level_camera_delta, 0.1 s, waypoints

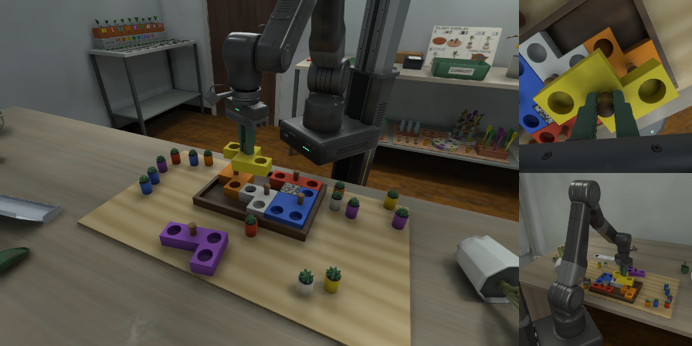R -31 312 599, 0 100 0, -64 0 77, 16. Base. Camera 454, 0 54 84, 100 0 0

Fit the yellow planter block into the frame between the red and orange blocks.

R537528517500505499484 B500500500
